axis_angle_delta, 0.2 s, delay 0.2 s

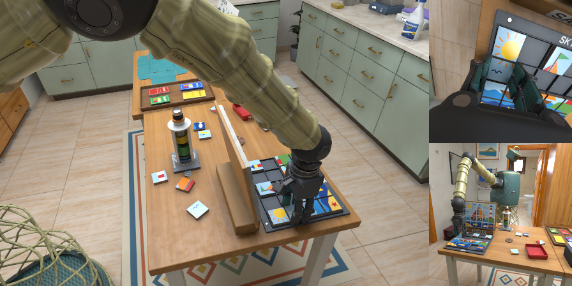R 698 -699 32, 0 0 -100, 55 83 0, 45. Base. Camera 238 -891 653, 53 57 -63, 70 -71 -6

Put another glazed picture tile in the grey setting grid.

position: 0.0 0.0 0.0; gripper: 5.5
base: 0.0 0.0 0.0
